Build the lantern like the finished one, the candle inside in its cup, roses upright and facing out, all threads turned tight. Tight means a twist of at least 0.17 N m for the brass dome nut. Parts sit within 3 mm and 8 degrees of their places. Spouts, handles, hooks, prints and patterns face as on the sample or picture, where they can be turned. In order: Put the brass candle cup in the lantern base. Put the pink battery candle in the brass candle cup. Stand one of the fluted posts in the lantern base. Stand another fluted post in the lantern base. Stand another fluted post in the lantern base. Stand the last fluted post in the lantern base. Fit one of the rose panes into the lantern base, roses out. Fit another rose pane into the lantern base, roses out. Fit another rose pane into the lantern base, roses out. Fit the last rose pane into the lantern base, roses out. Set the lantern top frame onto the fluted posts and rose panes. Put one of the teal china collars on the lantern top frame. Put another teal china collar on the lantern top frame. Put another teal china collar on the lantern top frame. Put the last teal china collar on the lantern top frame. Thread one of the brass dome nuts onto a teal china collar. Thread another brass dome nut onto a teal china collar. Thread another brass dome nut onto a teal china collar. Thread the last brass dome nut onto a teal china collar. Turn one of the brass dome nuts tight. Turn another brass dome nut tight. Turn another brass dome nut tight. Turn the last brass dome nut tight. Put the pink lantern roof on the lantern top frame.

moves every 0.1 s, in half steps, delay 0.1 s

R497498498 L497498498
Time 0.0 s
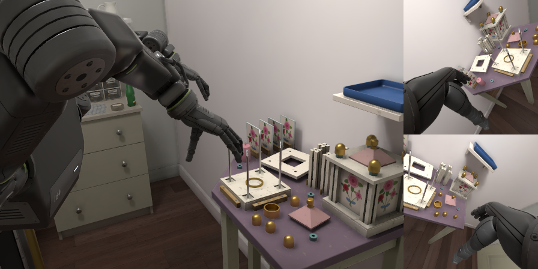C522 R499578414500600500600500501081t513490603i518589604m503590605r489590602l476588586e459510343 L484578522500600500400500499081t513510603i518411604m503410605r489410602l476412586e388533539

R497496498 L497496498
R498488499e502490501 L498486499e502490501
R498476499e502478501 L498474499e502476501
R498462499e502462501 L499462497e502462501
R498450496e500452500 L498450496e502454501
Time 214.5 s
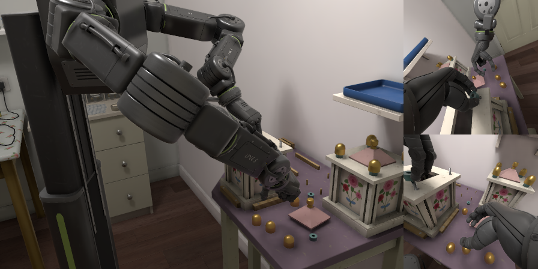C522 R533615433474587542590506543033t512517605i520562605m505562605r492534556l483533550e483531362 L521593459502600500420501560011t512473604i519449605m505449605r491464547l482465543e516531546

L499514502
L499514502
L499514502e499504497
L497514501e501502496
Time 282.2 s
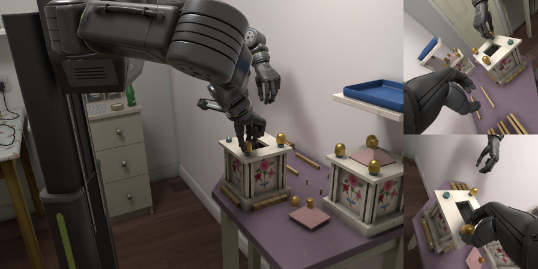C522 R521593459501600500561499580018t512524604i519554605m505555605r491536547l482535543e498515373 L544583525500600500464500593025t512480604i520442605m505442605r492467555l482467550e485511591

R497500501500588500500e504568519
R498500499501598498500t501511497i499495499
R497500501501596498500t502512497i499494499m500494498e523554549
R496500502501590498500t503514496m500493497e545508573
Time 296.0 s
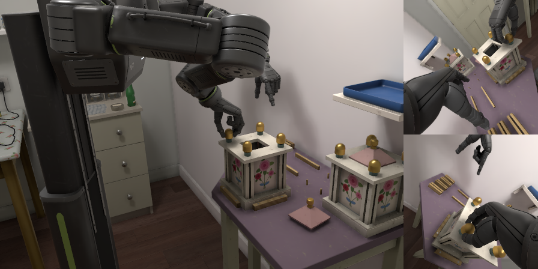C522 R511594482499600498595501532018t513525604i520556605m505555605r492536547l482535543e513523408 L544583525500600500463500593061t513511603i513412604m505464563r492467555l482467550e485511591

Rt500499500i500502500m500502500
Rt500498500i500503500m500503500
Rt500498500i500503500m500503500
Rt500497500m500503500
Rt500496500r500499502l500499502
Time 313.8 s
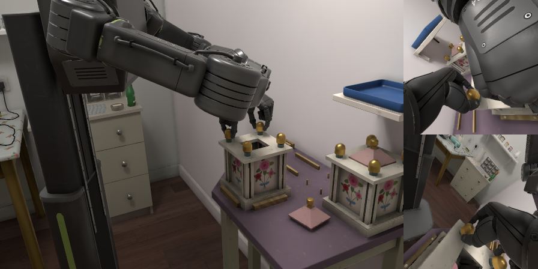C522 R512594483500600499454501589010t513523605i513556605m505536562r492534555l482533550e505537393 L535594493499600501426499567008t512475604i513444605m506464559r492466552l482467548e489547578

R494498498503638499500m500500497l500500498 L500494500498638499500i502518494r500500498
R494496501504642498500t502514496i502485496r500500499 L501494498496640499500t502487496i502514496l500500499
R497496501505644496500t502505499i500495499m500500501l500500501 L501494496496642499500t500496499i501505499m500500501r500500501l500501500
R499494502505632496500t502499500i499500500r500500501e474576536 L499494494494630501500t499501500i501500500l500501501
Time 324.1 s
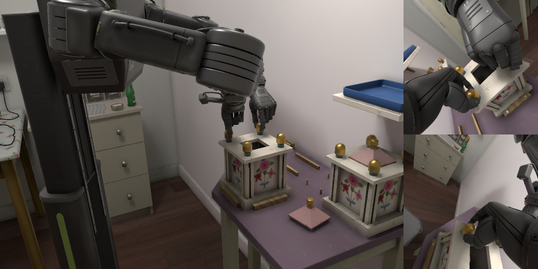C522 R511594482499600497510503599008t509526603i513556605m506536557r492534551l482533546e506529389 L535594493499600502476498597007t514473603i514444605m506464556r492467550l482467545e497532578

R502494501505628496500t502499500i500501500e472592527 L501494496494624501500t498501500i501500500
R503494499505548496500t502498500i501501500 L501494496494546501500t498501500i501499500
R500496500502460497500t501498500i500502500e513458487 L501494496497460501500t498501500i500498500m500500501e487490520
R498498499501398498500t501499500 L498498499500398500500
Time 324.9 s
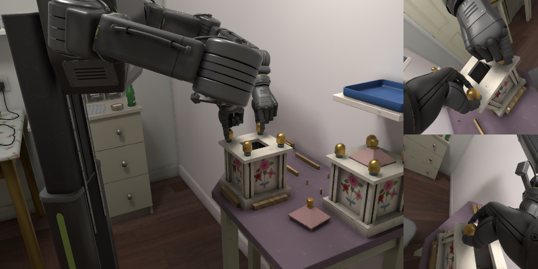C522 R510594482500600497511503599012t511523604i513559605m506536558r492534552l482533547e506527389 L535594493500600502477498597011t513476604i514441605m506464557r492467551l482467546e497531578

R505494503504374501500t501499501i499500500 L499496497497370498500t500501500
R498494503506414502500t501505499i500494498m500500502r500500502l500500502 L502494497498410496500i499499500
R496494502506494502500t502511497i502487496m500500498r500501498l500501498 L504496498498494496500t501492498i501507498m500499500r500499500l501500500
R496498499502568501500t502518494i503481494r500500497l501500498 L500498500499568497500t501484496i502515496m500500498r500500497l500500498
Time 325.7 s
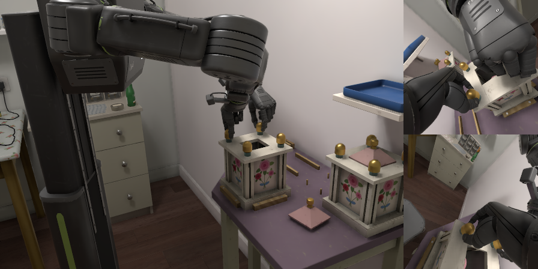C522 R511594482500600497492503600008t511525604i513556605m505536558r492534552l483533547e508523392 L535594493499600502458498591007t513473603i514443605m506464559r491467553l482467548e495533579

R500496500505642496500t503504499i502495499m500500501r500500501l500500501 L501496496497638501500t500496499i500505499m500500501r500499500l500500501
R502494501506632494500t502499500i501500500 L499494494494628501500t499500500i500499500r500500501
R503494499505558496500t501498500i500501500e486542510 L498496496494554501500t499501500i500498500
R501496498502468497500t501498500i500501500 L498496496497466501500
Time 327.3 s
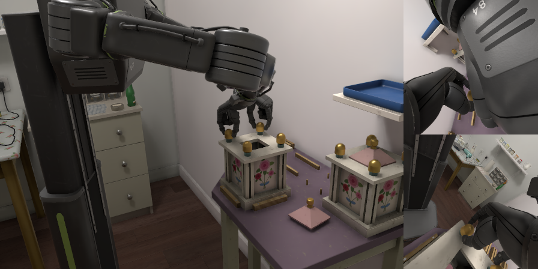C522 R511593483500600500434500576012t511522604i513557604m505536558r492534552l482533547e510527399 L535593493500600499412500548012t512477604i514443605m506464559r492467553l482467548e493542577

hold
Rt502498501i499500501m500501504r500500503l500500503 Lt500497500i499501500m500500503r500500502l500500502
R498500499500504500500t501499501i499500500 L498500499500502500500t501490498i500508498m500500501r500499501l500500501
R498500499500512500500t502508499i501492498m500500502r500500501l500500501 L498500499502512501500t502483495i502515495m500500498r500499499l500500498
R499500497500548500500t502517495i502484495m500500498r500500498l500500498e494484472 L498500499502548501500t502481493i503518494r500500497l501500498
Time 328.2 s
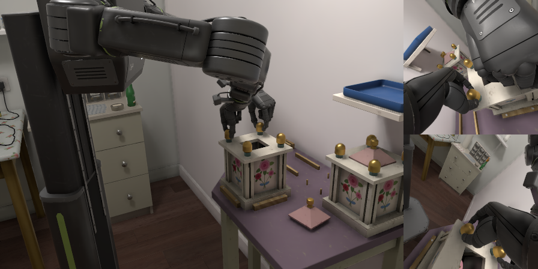C522 R512594483501600497476503597009t513525604i514556605m505537559r492534552l482533547e509523394 L535594493499600502444498583008t511474603i514444604m506464556r492466551l483466546e494536579

R496500499504628501500m500500497r500500498l500500498 L500498500498626499500
R498498499504638498500t502509497i501490497m500500499r500500499l500500499 L499498497497636501500t502491498i501510498m500500499
R500496500503646495500t502500500i500499500m500500501r500500501l500500501 L498498496497642501500t498500500i500500501m500500502r500500501l500500501
R503496499503600495500t502498500i500501500m500500502 L497498498494596501500t498501500i500499500m500500502
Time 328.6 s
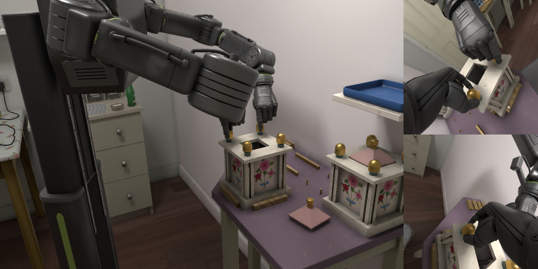C522 R511594482499600498546503589009t510525603i513557605m505537556r492533550l482534545e503535388 L535594493501600502513498599009t513475604i514443605m506464554r492466550l482467545e499531576

R503496499504512498500t502498501e496506499 L497498498496508502500t498501499i500499499
R500500500501430498500t502498500i500501500 L497500498499430502500
R497500498500384500500 L496500499502384501500
R497496498502372501500 L494498498500372500500
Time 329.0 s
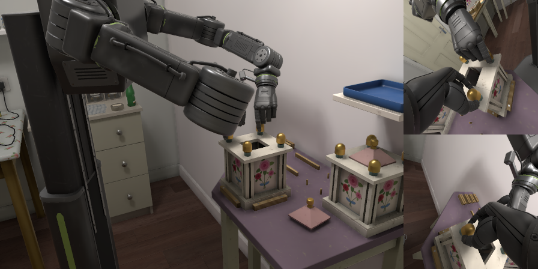C522 R511594483499600498549502587013t512522604i513558605m505537558r492534552l482534547e501541389 L536594493500600501516499599011t511477603i514442604m506464556r492466551l482467546e502532573

R501494498503374499500t500498500m500500501 L494496498498374499500e461516534
R507492500504378501500t500501501i499500500m500500505r500500504l500499503 L495496497497378498500t502501501i499496501m499500506r500500505l500500504
R509494501504374501500t501502500i500498499 L498496496497372498500t503499501i499500501
R502492504506382502500t501509498i500491498m500500502r500500501l500500501 L502494497498378496500t503491499i500509499m500500503r500499502l500500502
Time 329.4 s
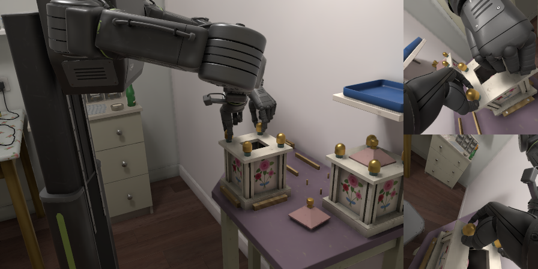C522 R511594482501600497479503598014t512521604i513559605m505536561r492533554l482533548e508525391 L535594493499600502447497585013t511477604i514439605m505464559r492467553l482467548e495534580

R498494503506450502500t502515496i502484496m500500497r500500498l500500498 L503494495496448495500t502483495i501518496m500500498r500500498l500500498
R497496501503534499500t502517494i503481494m500500497l501500498e499480487 L501496496498534496500t502482493i502519494l501500498
R497498498500594500500t501518494m500500497r500500497l501500498e494460465 L498496499498594499500t502480493i502518494m500500497r500500498l501499498
R492496497502614501500t501518494i502482494m500500497l501500498e479506455 L500496500498614499500m500500497r500500498l501499498
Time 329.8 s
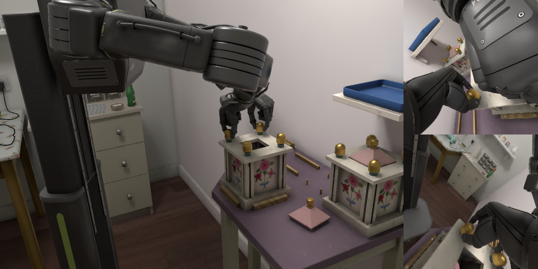C522 R512594483501600498461502592008t513525603i514556605m505536559r492533553l482533547e509526395 L535594493499600501431499573008t513474604i513443605m505464559r492466553l482467547e493539579

R491496499504622501500r500500498e462564451 L503496499498622499500r500500498
R494496501504630498500i502483494m500500498r500500498e452608464 L502496497498628499500t501483494m500500498
R499496502504640498500t503508498i501492498m500500499r500500499 L501494496498636499500t500492497i501509498m500500499
R502496501503644495500t503500500i501500500m500500501r500500501l500500501e465612525 L499494494496642499500t499500500i500499500m500500501r500500501l500500501
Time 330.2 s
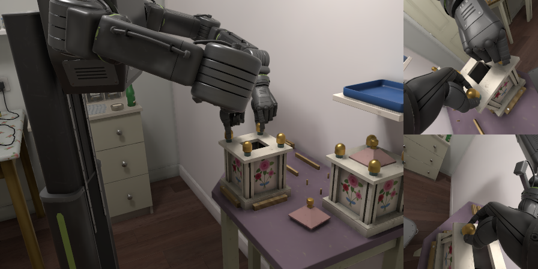C522 R511594483499600497529503596008t508526603i514556605m506536556r492533550l483533546e504532388 L535594494500600502495498600007t514473604i512443605m505464556r492466551l483466546e498531578

R502494501505590496500t503499500i500501500m500500502e484558521 L498494496494588501500t498501500
R500496500505502496500t502498500i500501500 L498494496496500502500t499501500i500498500
R498498499501424498500i500501500e522428481 L497498498499422502500t499500499i500498500
R497498498500382500500 L496500499502382501500i500499500
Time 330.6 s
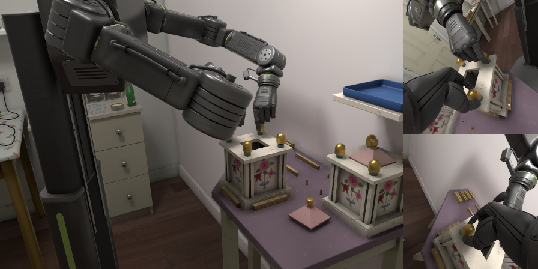C522 R511594483499600499562501579012t510523604i514557605m505536558r492533552l483533547e501543390 L536594493500600500530499595011t514477604i512441605m505464557r492466552l482466547e503532571

R497496498500370500500t501500500 L494498498500372500500i500501500e458502546
R504494498503374499500i501499500e541396529 L494496498498374499500t500499500
R508494498503378499500t502501501i499502500m500500504r499501504l500500503 L495496497497376498500t500501501i501500501m500500505r500500504l500501503
R509494501504374501500t502501500i499499500 L498496496498372496500t500494499i501507499m500500504r499500502
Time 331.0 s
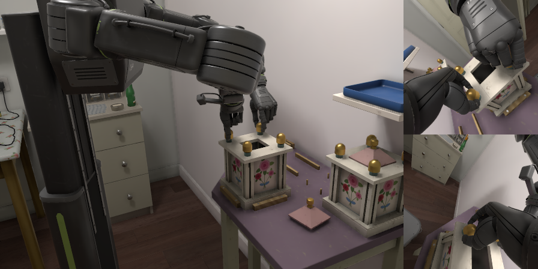C522 R511594482500600497494503600012t511523604i514558605m505536558r492533552l483533547e507525390 L535594493499600502461497592011t513476604i512441605m505464557r492466552l482466547e497532579

R501492503505386503500t502508498i500491498m500500502r500501501l500500501 L502494497496384495500t501486496i502515496m500499501r499499499l500501500
R496492502505460503500t502515496i502483496m500500498r500500498l500500498e505508518 L502494497498458496500t502481494i503520494m500500497r500500497l500500498
R494496501504542501500t502517494i503481494e500470486 L501496498498540496500
R496498499501596498500i502483494m500500497r500500498l501500498e495460468 L500496500499594497500t501481493m500500497r500500498l501499498
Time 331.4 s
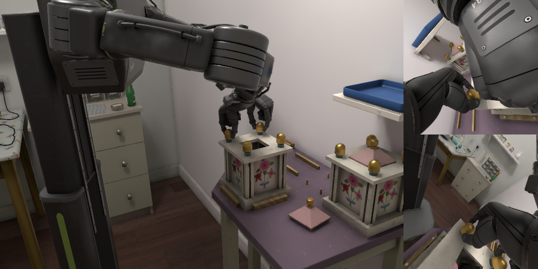C522 R512594483500600499450501587009t513525604i513557605m506536560r492534553l482533548e509526397 L535594493499600501423499564008t514475604i514444605m505464558r492466552l482467547e494539578

R493496500502610501500t502518494i502482494m500500497r500500498l501501498e480508454 L500494500498612499500i501517494m500500497r500500498l501499498e521450502
R493496500504618501500r500500498e464568450 L504494501498620499500i501518494r500500498
R494496501503628499500m500500498 L506494499497628501500t501484494m500500498l500500499
R499496502504640498500t503508498i500492498m500500499 L504494498496638499500t500492498i501509498m500500499
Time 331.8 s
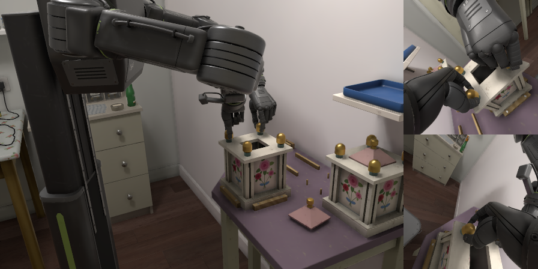C522 R511594482499600497510503599008t509526603i514556605m506536557r492534551l483534546e507525390 L535594493499600502476497597007t515473603i513444605m505464555r492466550l483466545e496532579

R502494501505644496500t503499500i499500500m500500501r500500501l500499501 L502494497494642501500t498500500i501500500m500500501r500500501l500500501
R502494501505590496500t503498500i499501500 L501492496493588500500t497501500i501499500
R502496501504502498500t502498500i500501500 L501494496494500501500t498501500i501499500
R498498499501424498500i500501500e518436480 L499496497498424499500t498500499i501498500e473486537
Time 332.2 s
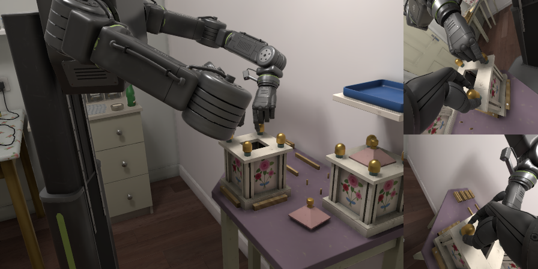C522 R511594483499600500568501573011t510523604i513557605m506536557r492534552l482533546e501543390 L535594493500600501538499592011t515476604i514442605m505464556r492466551l482466546e503533571

R497500498498382499500 L497498498500382500500
R497496498500372500500t501501500i500499500 L494496498498372499500t499499499i500499500e458498546
R504494498503374499500 L495496497496374499500
R508494498504378501500t501501501i499501500m500500505r500500504l500500504 L495496497496376499500t499500501i498502500m500500507r500500505l500501504
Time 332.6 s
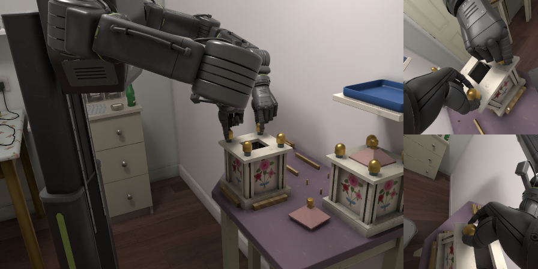C522 R510594482500600497512503599011t512523604i513558605m506536557r492534552l482533547e505531389 L535594493500600503477497597011t514476603i514440605m505464556r492466551l482466546e498531578

R509494501504374501500t501502500i500497499r500500503l500500503 L499496494497372498500t499499501i498503500
R501492503505386503500t501510497i501488497m500500502r500500501l500500501 L501494496498384496500i499504500
R496494502505460503500t502517494i502480494m500500497r500500497l500500498 L502494497498458496500t500497499i500505499m500499501r500500501
R496496499504542501500t502517494i503480494m500500497l501500498 L503496499499540497500t501490497i502513497m500500498r500500498l500500498
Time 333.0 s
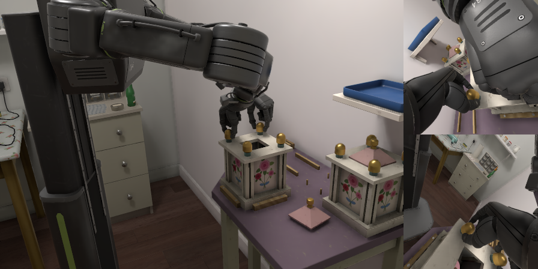C522 R512594482501600498448502586009t513525604i513557605m506536561r492534554l482533549e509525396 L535594493499600501422498563010t513476604i513441606m505464562r492466555l482467550e494539579

R496496499501596498500t502519494m500500497l501500498e493466464 L500498500498596499500t502482494i503518494m500500497l501500498
R493496500502614501500m500500497r500500498l501501498e479510452 L499496502498616499500t501482494r500500497
R493496500503622499500r500500498l500500498e462568451 L502496501498622499500t501482493i502520493m500500497l501500498
R494496501503632499500t503516495i502483495m500500498 L503496499498630499500t502484495i502518494m500500498r500500498
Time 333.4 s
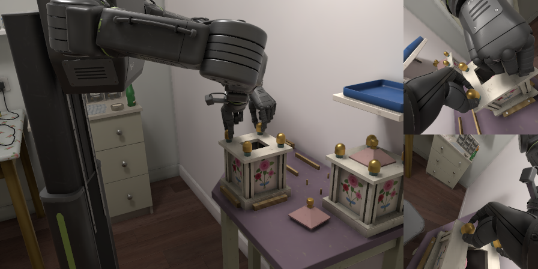C522 R511594482500600497494503600008t511526604i514556605m506536557r492534551l483533546e508523392 L535594493499600502461498592007t513473604i513443605m505464560r492466553l483467548e495534580

R499494502504642498500t503507498i501492498m499500500 L502494497496638499500t500493498i501509498m500500499r500500499l500500499
R502494501505644496500t503499500i500500499m500500502r500500501l500500501 L501494496494640501500t499500500i501500500m500500502r500500501l500500501
R502494501505582496500t503498500i500501500m500500502 L498494496494580501500t498501500i501499500m500500502
R500496500503492495500t502498500i500502500e500492493 L498496496496492502500t498502500i501498500
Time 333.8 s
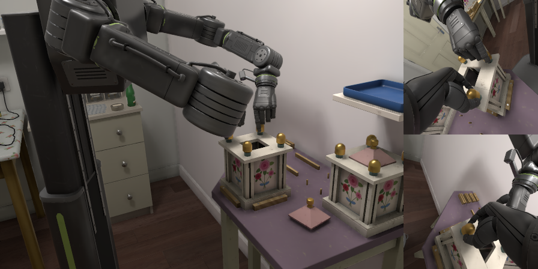C522 R511594483498600499565502576010t510524604i514557605m505536557r492533551l482533546e501542389 L535594493501600502534498594010t514475604i513442605m505464559r492467552l483467547e502532573

R498498499501416498500t501499500 L498498499499416502500
R497500498500378500500t501500500i500501500 L498498499500380500500
R498496499502370501500i500499500 L495496497498370499500i500501500e458500546
R504494498503374499500t501499500i500499500r500500501 L493496496497372498500t500503500i500501500m500500501r500500501l500500501
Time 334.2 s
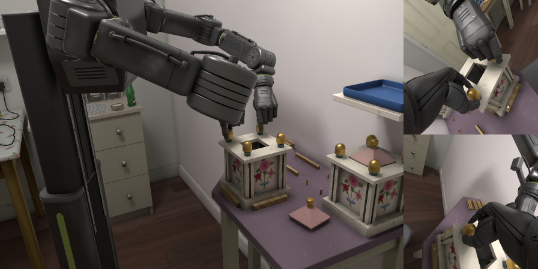C522 R510595482499600498528503596013t511523604i514559605m505536558r492533551l482533546e503536388 L535594494500600503493497600012t512476604i513440605m505464560r492466553l482467548e500531576

R507494500503376499500 L495496497497372498500
R506494502504370501500t500499500 L499494497497368498500
R501492503505378503500 L502494497496378495500
R495492504507416504500i500498500 L505494496497414493500i499501500
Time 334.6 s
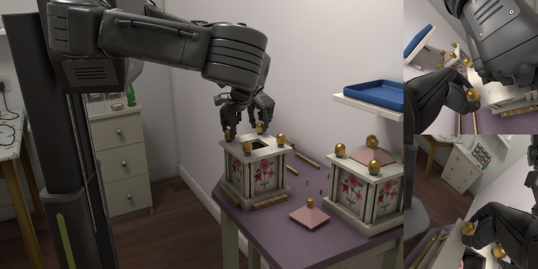C522 R512594482501600497457503590014t512522604i513559605m505536558r492533552l482533546e509525394 L535594493498600502429497570015t512479604i513440605m505464561r492466554l482467549e494536579

R494494501505456503500
hold
Lt500501500m500500501r500500501l500500501
hold
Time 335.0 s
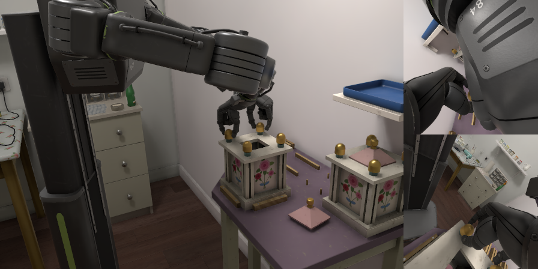C522 R511594483500600500434500575013t512521604i513558605m505536558r492533552l482533546e510528399 L535594493500600500412500547014t512479604i513441605m505464561r492466554l482467549e494542577

Rt501500501i499499500m500500505r499500503l500500504 Lt500500501i500502500l500500501
R498500499500504500500t501503501i499496500 L496498499500502500500t500496500i500505500m500499501
R498502499500510500500t501501500i500498500 L496500499499508502500
R498502499498540499500t501507498i501493498m500501500l501500500 L496500499499540502500t501496499i501504499
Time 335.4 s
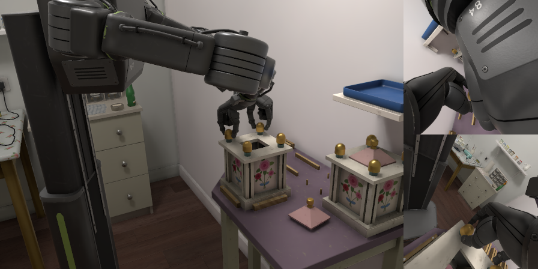C522 R511594483500600500435500576012t512522605i513557605m505536562r491533555l482533550e510528399 L535594493500600500412500548013t512479604i512443606m506464562r492466555l482467550e494542577

R499502497499580497500t502514496i502486496m500500498r500501498l500500498e494468462 L496502499501580503500t501489497i502512496m500500498r499499499l500500499
R498500496499608497500t502520494i503480493m500500497r500500497l501500498e492456454 L496500499502608501500t502482494i503520493m500500497r500500497l500500498
R495498497501616498500m500500497l501500498e481496449 L497498501500618500500t501482494i503521492l501500498
R494498498503620502500i503479492m500500497r500500498l501500498e464558450 L502496501498622499500t501484495m500500497r500500498l501500498
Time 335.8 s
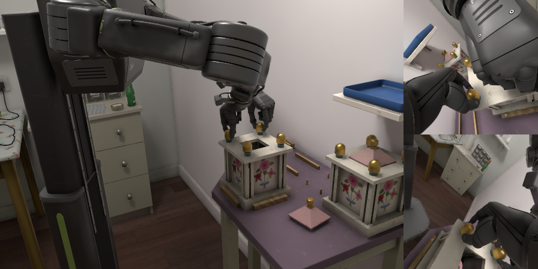C522 R512594483501600498473503596009t513525604i514556605m506536560r491534553l482533548e509524394 L535594493499600502441498581008t513474603i512444605m506463560r492466553l482467548e494537579

R493500500504628501500m500500497r500500498 L503496499497628501500r500500498l501500498
R497498501504638498500t503510498i501488497m500500499r500500499 L501496498496636499500t501491498i502512497m500500499r500500499l500500499
R500498500503646495500t503501500i500499500m500500502r500500501l500500501 L499496497494642501500t499499500i500501500m500500501r500500501l500500501
R502496501503608495500t503499500i500501500m500500502e479572525 L497494498494602501500t498500499i500499500m500500502
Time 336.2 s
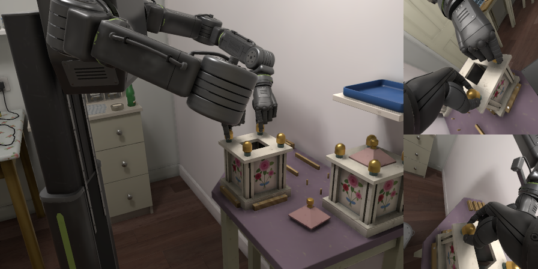C522 R511594483499600498544503590009t509525604i514556605m506536557r492533551l482533547e503536388 L535594493500600503511497599009t515475604i512444605m506463558r492466551l483467547e500531576

R502496501504520498500t502498500i500501500 L498496496494518501500t498501500i500498500l500500501
R500498500501438498500t502498500i500502500e521438483 L498498499497436501500t499501500i500498500
R497500498500388500500 L497498501500386500500t499500500
R497498498502372501500i500501500 L494498498500372500500
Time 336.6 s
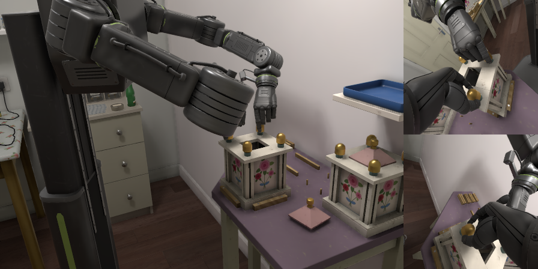C522 R511594483499600498551502586013t512522604i514558605m506536559r492534553l482533548e501541389 L536594493500600501518499598012t513477604i512441605m506463560r492466553l482467548e502532573

R501494498503374499500t500498500i499500500m500500501r500500501l500500501 L495496497498374499500e460514536
R507492500504378501500t500501501i498498500m500500503r500500503l500500502 L496496495496378499500m499500503r500500503l500500502
R509494501503376499500t501503501i499496500 L498496496497372498500t500498500i501504500
R502494504503376502500t501500500i500499500 L499494497497374498500t501490498i502511498m499500500r500499500l500500501
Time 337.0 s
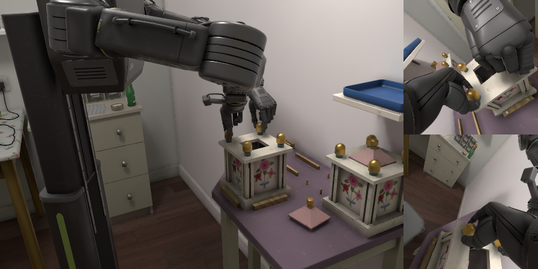C522 R511595482501600497481503598014t512522605i513559606m506536561r492533554l482533549e508524391 L535594493499600502449498586012t513477604i512440605m505463561r492466554l482467549e495533579

R498492503505442503500t501505498i501494498r500501500 L502494497498440496500t502483495i503519495m500500497r500500497l500500498
R494494501504528501500t501510496i501487496m500500498r500500498l500500498 L501496498498526496500t501483494i502520493l501500498
R497498498503590499500t501517494i502482494m500500497l501500498 L500496500499590497500t501481493i502520493m501500497r500500498l501500498
R494498498503612499500t502518494i503482494r500500498e481498452 L499496502498614499500m500500497r500500498l501499498
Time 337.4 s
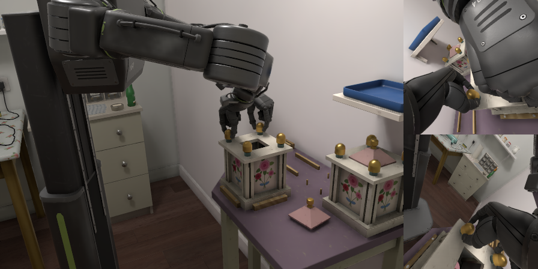C522 R512594483501600498460502592009t513525603i513556605m506536561r492534554l482533549e509525396 L535594493499600501430498571008t514474604i513444605m505463559r492466552l482467548e493539579

R493496500504620501500i503481494m500500497r500500498l501500498e465558451 L502496501498622499500r500500498l500500498
R494496501504630501500r500500498 L504496501498628499500t501483494m500500497r500500498l500500498
R497496501504640498500t503508498i500491498m500500499r500500499l500500499 L504494498496636499500t500491497i501510497m500500499r500500499l500500499
R500496500505646496500t503500500i500501500m500500502r500500501l500500501 L502494497494642501500t499500500i499500500m500500501r500500501l500500501
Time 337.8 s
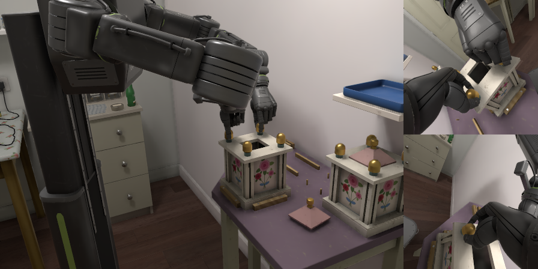C522 R511594482499600497527503596008t509526603i514556605m506536557r492533552l483533547e505531389 L535594494500600503492497600007t514473603i514444605m505463556r492466550l482467545e497532578

R502494501t503499500i500501500m500500502 L501492496t499501500i500499500m500500502
R502496501504512498500t502498500i500501500 L501494496494510501500t499501500i500499500
R500498500501430498500e518440480 L499496497498430499500t498501500i500498500e477484535
R498498499500384500500 L498498499500384500500
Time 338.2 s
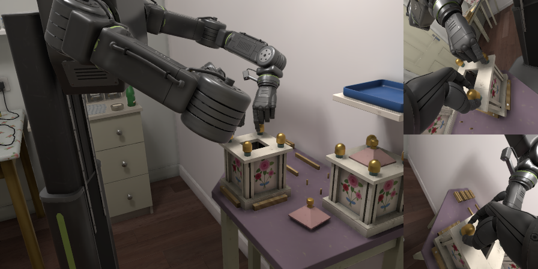C522 R511594483499600499563502578012t511523604i513558605m506536559r492533553l482533548e500544390 L535594493500600501531499595011t515476604i513442605m505463557r492466551l482467547e503533571

R498496499503370499500t501501500i500499500 L495496497498372499500i500499500e459492547
R501494498504372501500 L493496496496372499500e458520535
R507494500504376501500t501500501i499501500m500500503r500500502l500500502e531440540 L493496496496374499500t499499501i499503500m500500505r499500504l500500504e463544516
R509492501503372499500t501502500i500496499 L498496496497368498500i499505500e473560497
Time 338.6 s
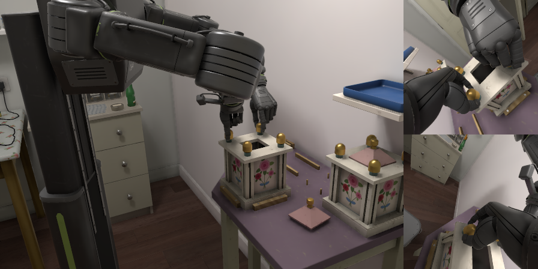C522 R511595482500600497495503600011t512523603i513558605m506536559r492533553l482533548e506527390 L535594493499600502462497592012t513476604i513440605m505463557r492466551l482467547e497532579

R501492503504386501500t501510498i501488497m499500500r500501500l501500500 L502494497498382496500
R496494502506458502500t502517495i503480494m500500497r500500497l500500498 L504494498498456496500t501495499i501506499m500500501l501500500
R497496501504542501500t502517494i503480493 L502496501498540496500t501488496i502513496m500500498r500500498l500500498
R496498499500596500500t502519493i503481493m500500497r500500498l500500498 L497498501498596499500t501487495i502513496m500500497
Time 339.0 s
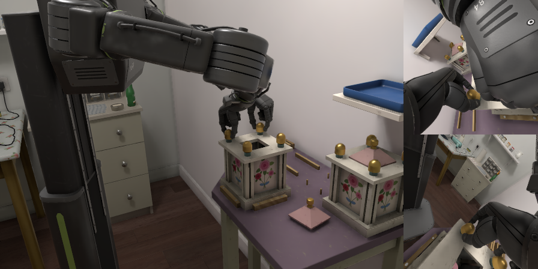C522 R512594483501600499450501587008t513525604i513556605m505536559r492534553l482533548e509527396 L535594493499600501423499564010t513476605i513443606m505463562r491466555l482467550e493540578

R493496500502614501500m500500497r500500498l501501498e477514451 L499498502498616499500r500500497l501500498
R493496500504622501500t502518494r500500498e460570452 L503496499498624499500t500487495i502516495m500500497l501500498
R494496501504632498500t504516494i502483494m500500498l500500499 L506494499498630499500t500487496i502517495m500500498r500500498
R499494502504642498500t503507498i500492498m500500499 L504494498496638499500t500494498i501508498m500500499r500500499l500499500
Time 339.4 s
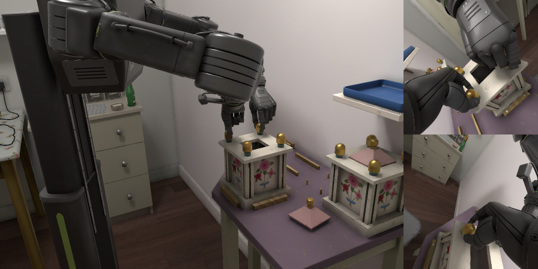C522 R511595482499600497512503599007t509526603i514556605m505536556r492534550l483534546e506528390 L534594493499600503478497597007t514473603i513443605m505463558r491466552l482467547e496533579

R502494501505644496500t503499500i499500500m500500501r500500501l500499501e465608525 L502494497494640501500t499500500i500499500m500500502r500500501l500500501
R502494501505582496500t503498500i500501500m500500502l500500501e486550517 L501494496494580501500t498501500i500498500m500500502
R500494500505492496500t502498500i500501500 L501494496494490501500t498501500i500498500
R498498499501416498500i501502500 L499496497498416499500t498501499i500497500
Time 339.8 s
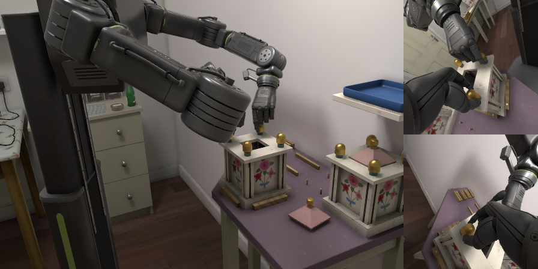C522 R511594483499600499568501573011t510523604i514557605m505536557r492533551l482533546e500544390 L535594493500600501538499592010t515476604i513442605m505463559r492466552l482467548e503533571

R497498498500380500500t501500500i500501500e538390489 L498496499500380500500i500499500
R498496499502372501500i500499500 L497496498498372499500
R503494499504376501500 L495496497496376499500t499502500i500501500r500500501e461520530
R507492500504380501500t502501501i499498500m500500505r500500504l500499504 L496496495496376499500t499500501i500503500m500500503r500500503l500500502
